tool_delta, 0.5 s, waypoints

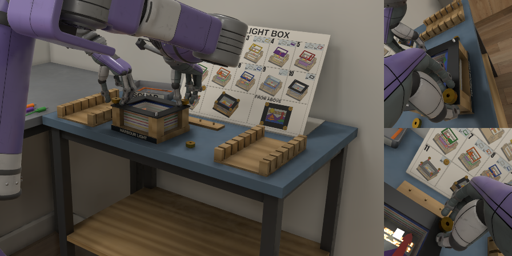R -10 413 1384, 0 100 -1, 59 1 81, 30, tips 15 25 124, 24 69 126, 7 69 125, -10 40 65. L -199 413 1382, 0 100 1, -96 -1 26, 30, tips 15 -25 124, 24 -69 125, 6 -69 125, -10 -41 65. Base. Camera 503, 1 34 94, 100 -2 0

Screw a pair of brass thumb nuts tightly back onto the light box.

R499499500500500410490t500506501i500495500m500496500r500500501 L501498499501500411488t501492499i499506500m500505499r500501501 B500500500
